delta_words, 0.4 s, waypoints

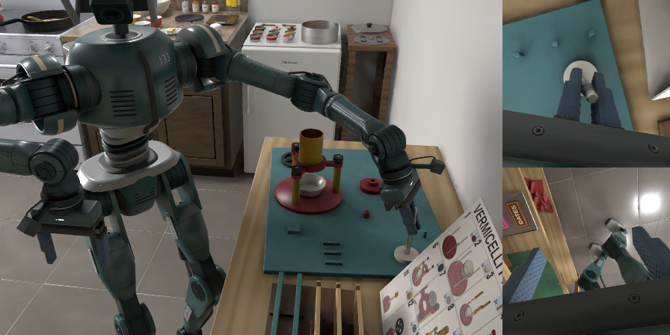R -333 594 690, -1 100 -1, -99 -1 13, 96. L 354 657 857, 34 91 -22, -54 0 -84, 12. Base. Camera 1608, -1 50 86, 100 1 0

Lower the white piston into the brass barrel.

R right 0 L left 12 up 28 away 12 ccw 1 close 11 B500500500
